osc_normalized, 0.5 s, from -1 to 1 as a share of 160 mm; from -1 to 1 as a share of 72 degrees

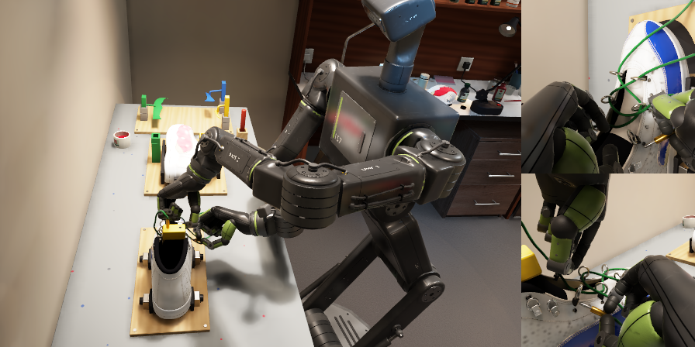R 473 31 927, 79 15 -59, 36 -90 25, 0, tips 17 36 107, 19 52 108, 7 44 67, -10 41 60, -21 40 55. L 518 38 977, 16 54 -83, -67 67 31, 6, tips 17 -32 107, 18 -63 108, 6 -43 74, -10 -40 66, -22 -39 59. Base. Camera 655 782 1657, -33 -76 -56, -94 32 11

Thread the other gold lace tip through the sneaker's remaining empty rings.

[0.040, -0.067, -0.004, 0.000, 0.000, 0.000, 1.00, 0.000, 0.000, 0.000, 0.003, 0.004, 0.000, 0.000, 0.000, 0.000, -0.006, 0.000, -0.003, -0.002, 0.000, -0.007, 0.000, -0.003, 0.000, 0.000, 0.000, 0.000, 0.87, 0.000, 0.000, 0.000, 0.000, 0.000, 0.000, 0.000, 0.000, 0.000, 0.000, 0.000, 0.000, 0.000, 0.000, 0.000, 0.000, 0.000, 0.000]
